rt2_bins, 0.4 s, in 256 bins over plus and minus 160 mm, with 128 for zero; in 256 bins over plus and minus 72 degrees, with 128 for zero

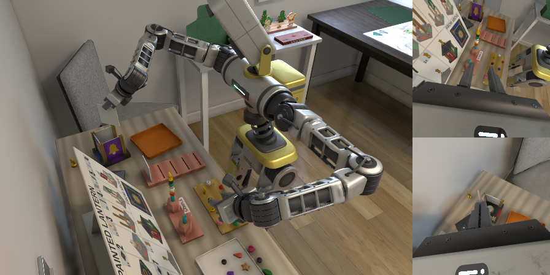R 550 -240 283, 50 -50 -71, -71 -71 1, 2. L 379 341 262, 13 -80 -58, -99 -16 0, 32. Base. Camera 678 885 1003, -34 -69 -64, -89 45 -1

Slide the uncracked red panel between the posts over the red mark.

0 134 116 105 128 128 98 254 128 128 128 128 128 128 182 128 128 128
